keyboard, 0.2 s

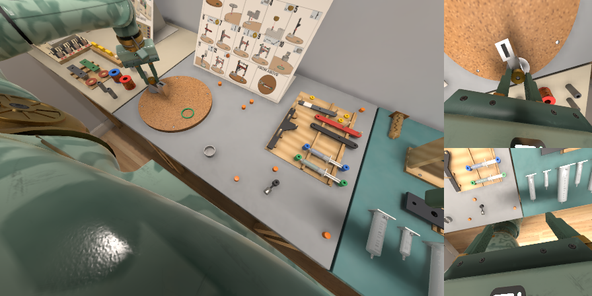R 307 181 -8, 0 100 0, 82 0 -57, 110. L -266 380 483, 0 100 1, -93 0 -37, 27. Base. Head 34 63. Camera 437, 0 89 45, 100 0 0

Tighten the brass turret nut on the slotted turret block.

L> e24 x27
